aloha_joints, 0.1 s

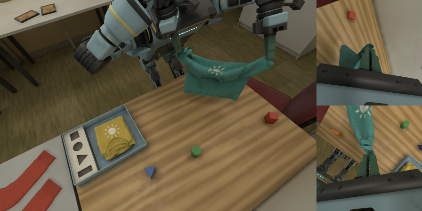R joints 152 48 -62 113 117 -108 26, 416 -199 1092, 25 20 -95, 75 -66 5, 4. L joints 154 17 -83 81 85 -88 -61, 620 33 1087, 58 -12 -81, 63 -57 53, 3. Torso joints 254. Base. Camera 814 -499 1456, -51 24 -83, 51 86 -6
[2.689, 0.290, -1.440, 1.416, 1.481, -1.536, -1.067, 0.03, 2.647, 0.842, -1.084, 1.964, 2.034, -1.887, 0.454, 0.04, 0.254, 0.000, 0.000, 0.000]

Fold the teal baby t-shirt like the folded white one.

[2.677, 0.241, -1.447, 1.384, 1.435, -1.482, -1.167, 0.00, 2.633, 0.859, -1.059, 1.985, 2.098, -1.871, 0.361, 0.06, 0.254, 0.000, 0.000, 0.000]
